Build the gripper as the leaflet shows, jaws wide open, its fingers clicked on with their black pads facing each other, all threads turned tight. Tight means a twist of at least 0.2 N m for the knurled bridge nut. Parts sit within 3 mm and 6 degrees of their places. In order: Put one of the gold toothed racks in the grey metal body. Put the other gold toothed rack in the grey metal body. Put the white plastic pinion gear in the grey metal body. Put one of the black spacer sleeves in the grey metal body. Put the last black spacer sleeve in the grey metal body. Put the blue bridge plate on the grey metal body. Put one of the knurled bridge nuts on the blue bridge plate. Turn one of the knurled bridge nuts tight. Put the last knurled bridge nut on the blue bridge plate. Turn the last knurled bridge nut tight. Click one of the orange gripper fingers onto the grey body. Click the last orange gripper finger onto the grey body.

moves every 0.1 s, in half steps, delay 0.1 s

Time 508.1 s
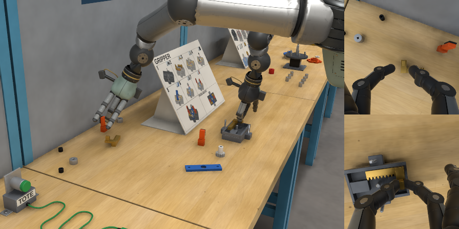C522 R568641596485596522550488586001t500490644i523578645m500509646r477589640e609531633 L454629559457590500514506599022t500521645i523397629m500481647r477397629e511529497

R504502502
hold
R502498502500504500500
hold
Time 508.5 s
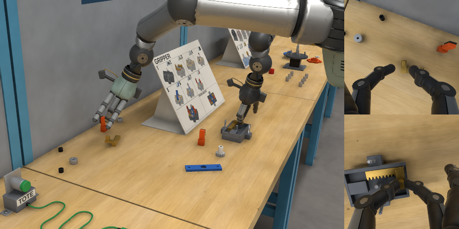C522 R568641597485596522550488586001t500490644i523578645m500509646r477589640e609532633 L454629559457590500514506599022t500521645i523397629m500481647r477397629e511529498

R502498502
R502498502502502502500
hold
R504500500500500500500
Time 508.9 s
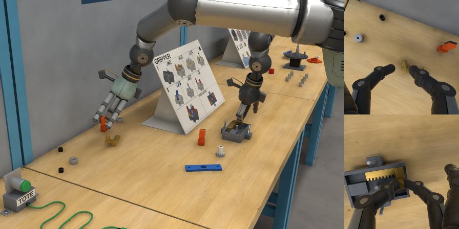C522 R568641597485596523552488585001t500490644i523578645m500509646r477589640e609532633 L454629559457590500514506599022t500521645i523397629m500481647r477397629e511529498

hold
hold
R502490500
R502482500500498500500i500499500m500466478
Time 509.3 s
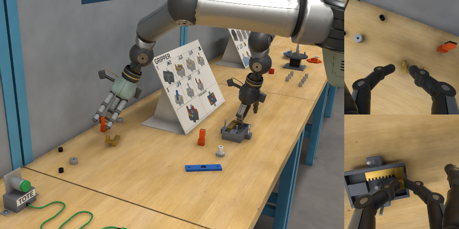C522 R568641597485596523552488585001t500490644i523578645m500509646r477589640e609531633 L454629559457590500514506599022t500521645i523397629m500481647r477397629e511529498

R504478500
R504478498500498500500
R504480498500498500500
R502480498
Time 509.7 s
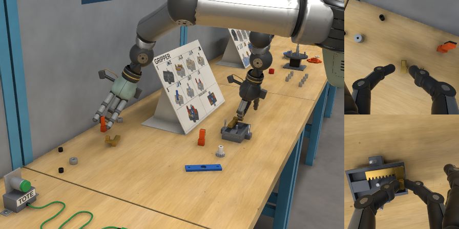C522 R568637597485596522550488586001t500490644i523577645m500509646r477589640e609528633 L454629559457590500514506599022t500521645i523397629m500481647r477397629e511529498

hold
R504494500
R504498500
hold
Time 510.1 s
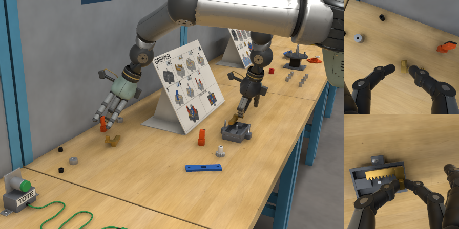C522 R568635597485596522550488586001t500490644i523577645m500509646r477589640e610527633 L454629559457590500514506599022t500521645i523397629m500481647r477397629e511529498

R502500500498498498500
R498502504493498486500
R494502506486500473500
R494500502487500479500
hold
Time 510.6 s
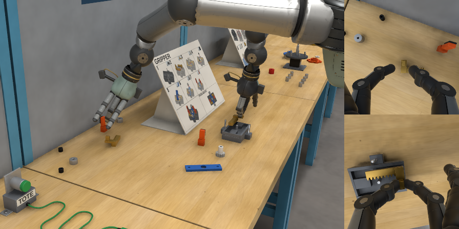C522 R567636597497599516548488587001t500490644i523577645m500509646r477589640e610528633 L454628559457590500514506599022t500521645i523397629m500481647r477397629e511529498

hold
hold
R504498500
hold
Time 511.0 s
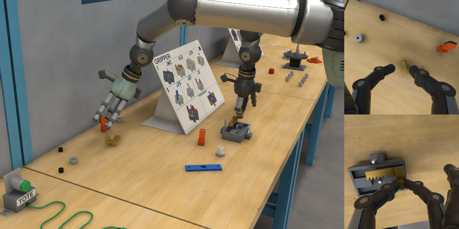C522 R567636597498599515548488587001t500490644i523577645m500509646r477589640e610528633 L454629559457590500514506599022t500521645i523397629m500481647r477397629e511529497

hold
R504502502500502500500
R504504500
R504504500e494500494
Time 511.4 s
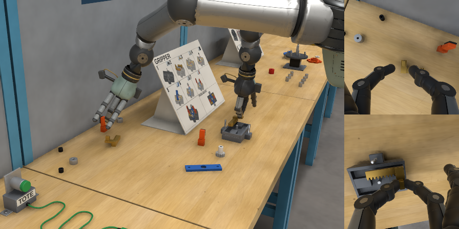C522 R567636597499599515549488587001t500490644i523577645m500509646r477589640e610529633 L454629559457590500514506599022t500521645i523397629m500481647r477397629e511529497

R502506500500500500500
R502508500
R506510498502500504500
R506510498507500512500
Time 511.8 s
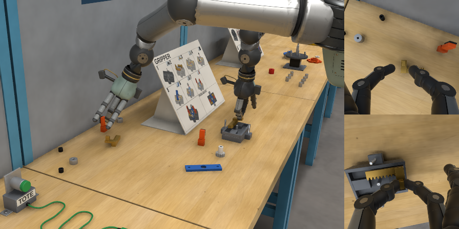C522 R567638597499599515549488586001t500490644i523577645m500509646r477589640e609529633 L454629559457590500514506599022t500521645i523397629m500481647r477397629e511529498

R508512497509500519500
R508514497507500516500
R506510498505500510500
R506506500
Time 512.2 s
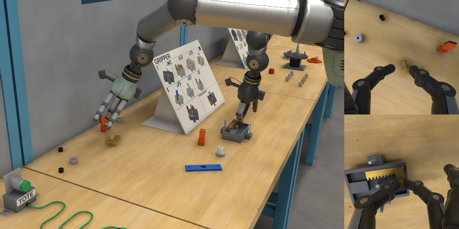C522 R568641597488597520550488586001t500490644i523577645m500509646r477589640e609530633 L454629559457590500514506599022t500521645i523397629m500481647r477397629e511529498

R504504502500500502500
R504500502500502502500
R504500502
R502500504500504500500
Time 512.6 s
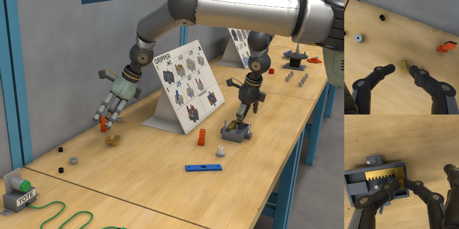C522 R568641597486597521551488585001t500490644i523577645m500509646r477589640e609531633 L454628559457590500514506599022t500521645i523397629m500481647r477397629e511529498

hold
hold
R502500502500502500500t500515493m500473484
Rt500505498m500490496
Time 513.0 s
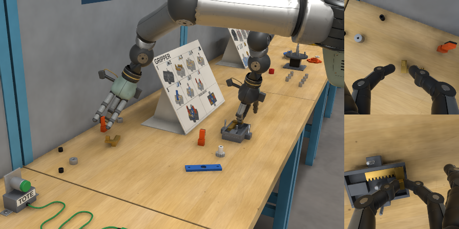C522 R568641597487597521552489585001t500490644i523577645m500509646r477589640e609531633 L454629559457590500514506599022t500521645i523397629m500481647r477397629e511529498

Rt500499500m500500501
Rm500501500
hold
Rt500499500m500501499
Rt500497500m500503500
Rt500494500i500508496m500506500r500505497
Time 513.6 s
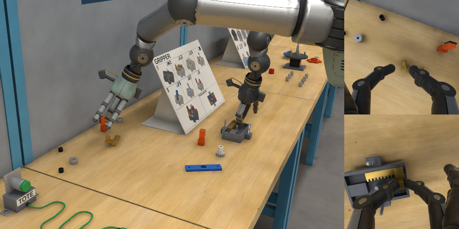C522 R568641597487597521552489584006t500487644i523577645m500511646r477589640e609531633 L454629559457590500514506599022t500521645i523397629m500481647r477397629e511529498

Rt500493500i500514492r500507495
Rt500493500i500514492r500509493
Rt500497501i500513492
Rt500500501i500510493r500507494
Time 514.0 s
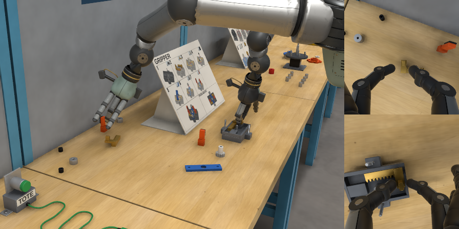C522 R568642597487597521553488584018t500480644i523590638m500516646r477595636e609531633 L454629559457590500514506599022t500521645i523397629m500481647r477397629e511529498

Ri500509494r500507494
Ri500507494r500507494
Rr500504496
Rr500503497
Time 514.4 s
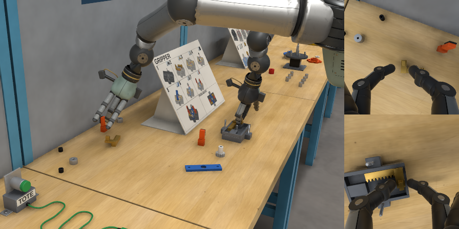C522 R568642597487597521553488584018t500481645i523601631m500517646r477601631e609531633 L454629559457590500514506599022t500521645i523397629m500481647r477397629e511529498

R504496500
R504490500
R504480502i500501500
R506460506500502500500
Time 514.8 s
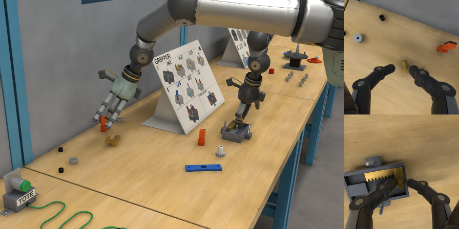C522 R568641597487597521553488584018t500481645i523602629m500517646r477602629e609531633 L454629559457590500514506599022t500521645i523397629m500481647r477397629e511529498

R511440519502506502500
R525442550504518506500
R539452581503530508500
R548460599503536510500
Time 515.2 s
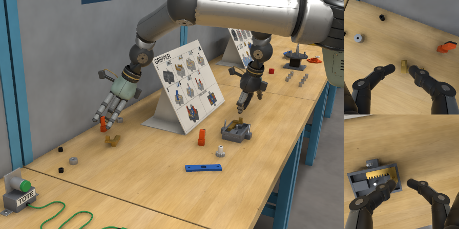C522 R570631602486596523558489581018t500481645i523603629m500517646r477602629e614524637 L454629559457591500514506599022t500521645i523397629m500481647r477397629e511529498

R550464601503536512500e583474549 L504500502
R550466601505538512500 L502516500
R548466599505538512500 L502532498
R546468595505534512500 L502524496
